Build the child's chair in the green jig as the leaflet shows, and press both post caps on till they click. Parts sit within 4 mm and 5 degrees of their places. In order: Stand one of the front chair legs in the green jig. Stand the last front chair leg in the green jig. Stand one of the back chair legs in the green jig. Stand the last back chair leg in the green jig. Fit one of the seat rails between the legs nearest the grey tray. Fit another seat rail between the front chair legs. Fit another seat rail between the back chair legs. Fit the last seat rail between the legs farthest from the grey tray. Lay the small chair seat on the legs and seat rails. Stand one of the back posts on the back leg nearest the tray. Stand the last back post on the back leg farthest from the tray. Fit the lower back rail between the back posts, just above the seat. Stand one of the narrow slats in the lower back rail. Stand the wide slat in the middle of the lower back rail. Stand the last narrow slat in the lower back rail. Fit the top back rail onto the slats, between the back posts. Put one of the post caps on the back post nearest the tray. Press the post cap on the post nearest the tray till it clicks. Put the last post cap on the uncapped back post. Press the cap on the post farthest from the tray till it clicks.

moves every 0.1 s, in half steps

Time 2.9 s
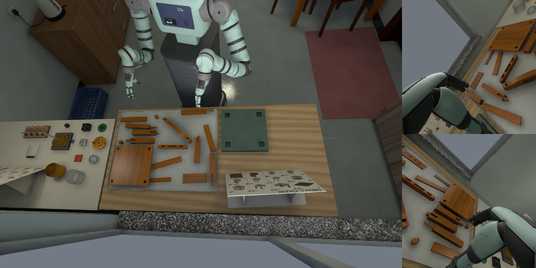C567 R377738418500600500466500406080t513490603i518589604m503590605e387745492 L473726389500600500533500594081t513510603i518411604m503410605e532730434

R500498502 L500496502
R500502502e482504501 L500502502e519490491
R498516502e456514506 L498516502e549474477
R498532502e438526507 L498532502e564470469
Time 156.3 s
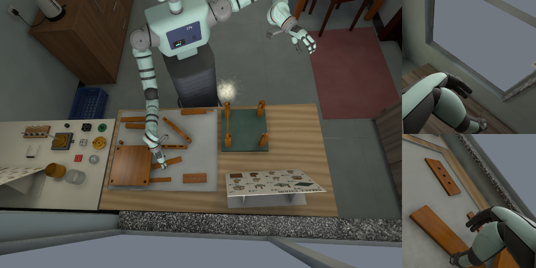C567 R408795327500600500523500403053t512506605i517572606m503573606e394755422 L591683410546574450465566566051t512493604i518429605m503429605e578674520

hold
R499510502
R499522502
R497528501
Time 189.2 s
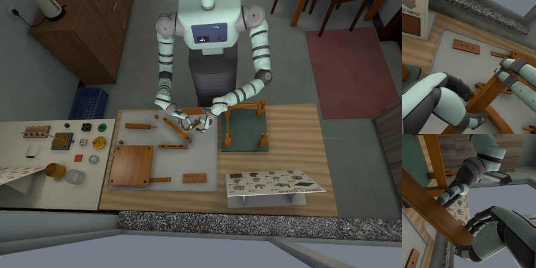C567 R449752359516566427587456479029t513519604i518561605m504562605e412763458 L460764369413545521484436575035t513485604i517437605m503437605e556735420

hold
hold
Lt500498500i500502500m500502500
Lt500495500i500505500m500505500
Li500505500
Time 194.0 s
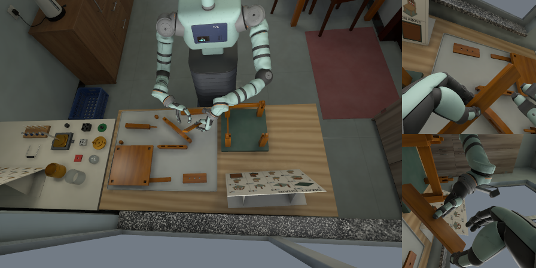C567 R447745367516566427587456479052t513507604i518572605m503572605e407764462 L462759365415548521484437576005t513473604i517455606m503454605e556733419

L530434454493508487500
L537420446490508484500
L544414440488510482500
L550414441487512478500
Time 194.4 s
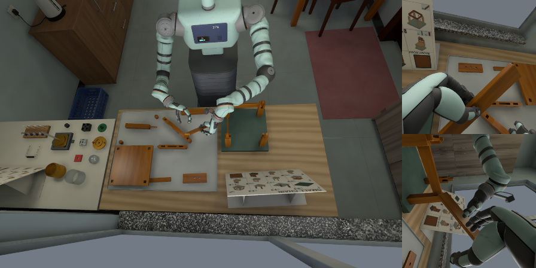C567 R447745367516566427587456479052t513507604i518572605m503572605e407764462 L471743352423560523482446582005t512473604i517455606m503454605e556719413

L557416444486514475500
L568422447483516471500
L575430454480518468500
L585442461477522464500
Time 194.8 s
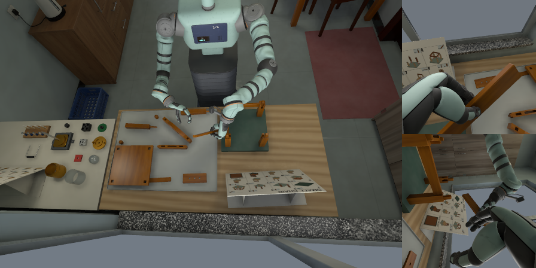C567 R447745367516566427587456479052t513507604i518572605m503572605e407764462 L487728341443579523484462591005t512473604i517455606m503454605e554704409

L594454472474524461500i499510496m501503499
L600476487474524459500
L603496502473524457500
L601520519476524458500
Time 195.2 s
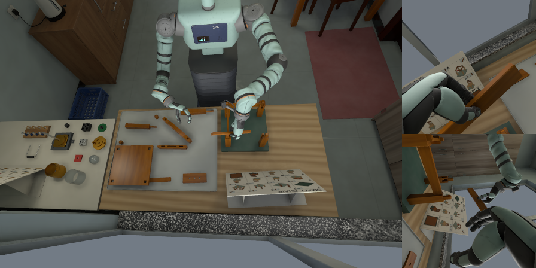C567 R447745367516566427587456479052t513507604i518572605m503572605e407764462 L511725338474596513493485599005t512473604i517455606m504454605e565699410

L592540534479522462500
L576554544482518469500
L558564548486514477500
L540564540490510484500
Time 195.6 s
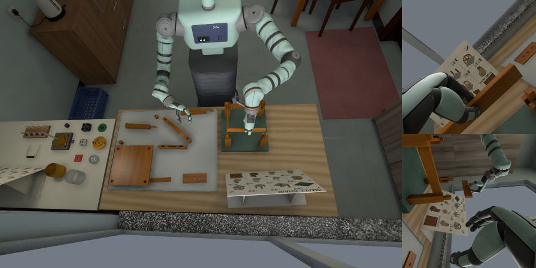C567 R448745367516566427587456479052t513507604i518572605m503572605e407764462 L527738346497600501504499600006t512473604i517455606m504454605e583706418

L523558527496506491500
L509546514
L501532506
L499516502
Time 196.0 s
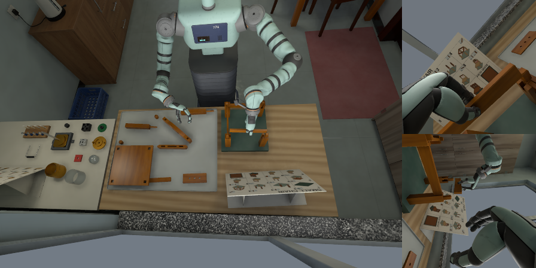C567 R448745367516566427587456479052t513507604i518572605m503572605e407764462 L529748349500600500506500600006t512473604i517455606m504454605e587711421

hold
hold
hold
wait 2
L497496503t503488496i500509496
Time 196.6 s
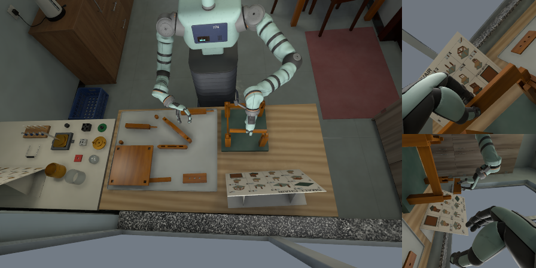C567 R448745367516566427587456479052t513507604i518572605m503572605e407764462 L529748349500600500506500600006t512473604i517455606m504454605e587712421

hold
hold
hold
L500498500495498497500
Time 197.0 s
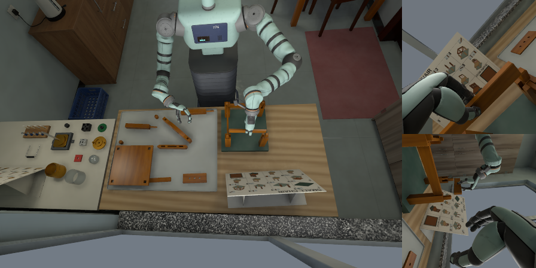C567 R448745367516566427587456479052t513507604i518572605m503572605e407764462 L529748348500600500505500600005t513473604i518455606m504454605e587712421

L500502500491496496500
L498512500491496496500
L498520500491496498500
L500526502
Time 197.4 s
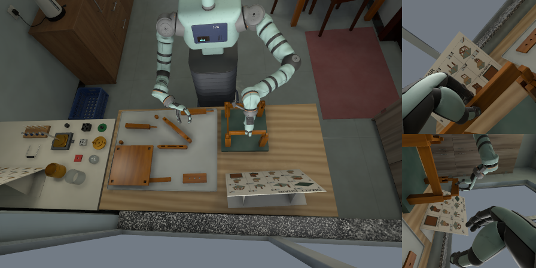C567 R448745367516566427587456479052t513507604i518572605m503572605e407764462 L529752348502600494502506600005t513473604i518455606m504454605e586714422

L500528502
L500524502
L500516502
L500506502
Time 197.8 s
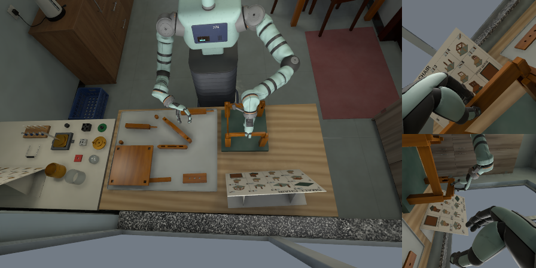C567 R448745367516566427587456479052t513507604i518572605m503572605e407764462 L529757348502600494502506600005t513473604i518455606m504454605e586717422

L499498502498500499500
hold
L501496504500500500500
hold
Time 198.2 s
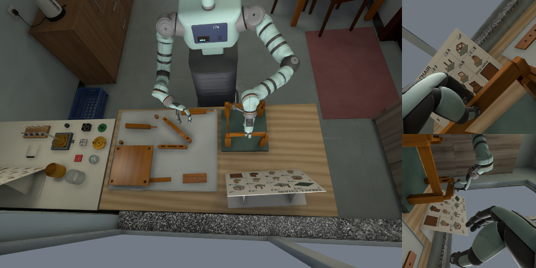C567 R448745367516566427587456479052t513507604i518572605m503572605e407764462 L529757348503600493502507600005t513473604i518455606m504454605e586717422

hold
L500498502502502500500
hold
L499502502
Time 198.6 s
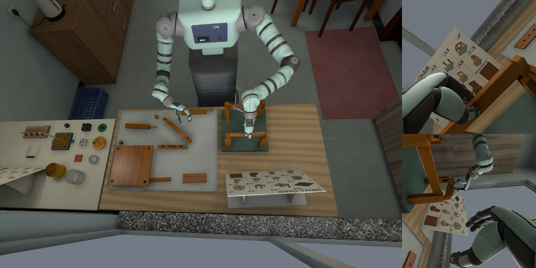C567 R448745367516566427587456479052t513507604i518572605m503572605e407764462 L529757348503600494503506600005t513473604i518455606m504454605e586717422

L499504502
L500506502
L500508502
L499508504
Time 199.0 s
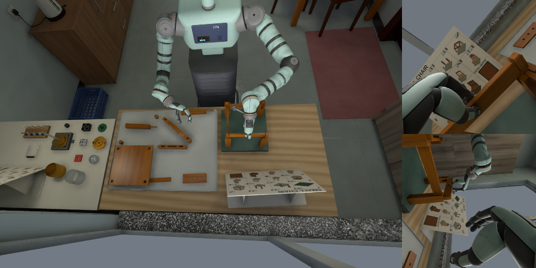C567 R448745367516566427587456479052t513507604i518572605m503572605e407764462 L529759348503600494503506600005t513473604i518455606m504454605e586718423

L501506504
L500502502
hold
hold
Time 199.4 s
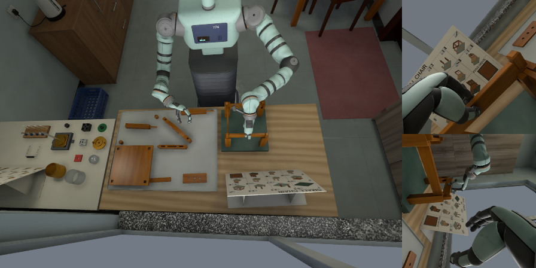C567 R448745367516566427587456479052t513507604i518572605m503572605e407764462 L529761348503600494503506600005t513473604i518455606m504454605e586719423

L500506502
L500514502
L500516502
L499516502
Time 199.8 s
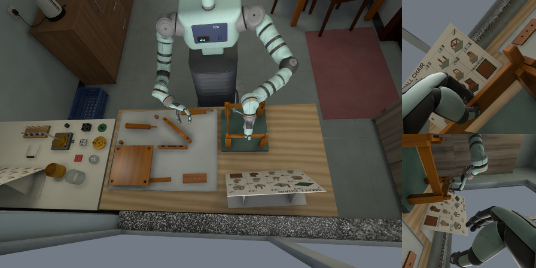C567 R448745367516566427587456479052t513507604i518572605m503572605e407764462 L529764348503600494503506600005t513473604i518455606m504454605e585721423

L499516502
L500512502
L501510504e498498499
L499506504e498498499
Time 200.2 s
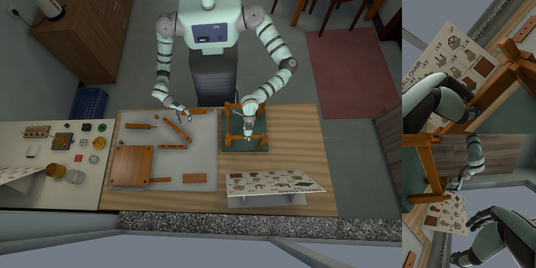C567 R448745367516566427587456479052t513507604i518572605m503572605e407764462 L529768348503600494503506600005t513473604i518455606m504454605e585722423

L499502502
hold
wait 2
Lt502494499i500505499m500502499
Lt500499500i500499500m500500501
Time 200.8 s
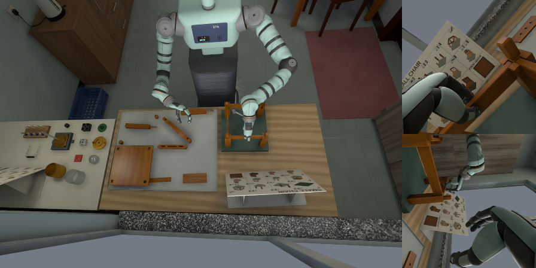C567 R448745367516566427587456479052t513507604i518572605m503572605e408764462 L529768348503600494503506600006t513473604i518455606m504454605e585722423

Lt500501500m500499500
L500500502t500501500i500498500m500498500
Lt500502499i500498499m500497499
Lt500503500i500497500m500497500
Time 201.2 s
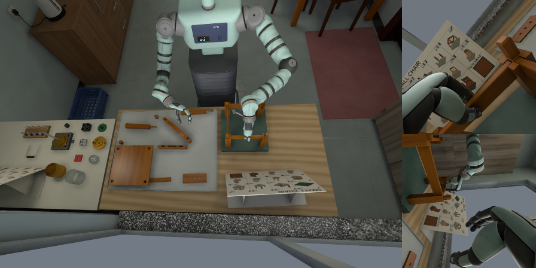C567 R448745367516566427587456479052t513507604i518572605m503572605e408764462 L529768348503600494503506600010t513475604i518453606m504452606e585722423

Lt500508500i500488500m500490500
Li500489500
Lt500504500
Lt500499500
